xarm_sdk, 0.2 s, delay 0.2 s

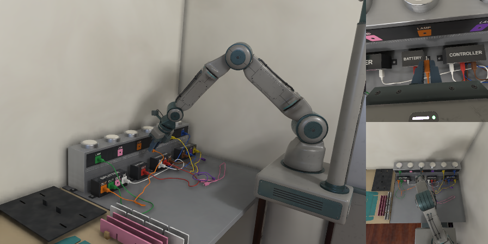R 681 174 135, 51 0 -86, 0 -100 0, 12. Camera -154 1229 573, 53 -82 -22, -83 -55 8
arm.set_servo_cartesian([681.0, 174.3, 134.8, 180.0, -30.4, 0.0])
arm.set_gripper_position(92)

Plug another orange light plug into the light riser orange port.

arm.set_servo_cartesian([719.0, 173.7, 135.5, 180.0, -30.9, 0.0])
arm.set_gripper_position(1)
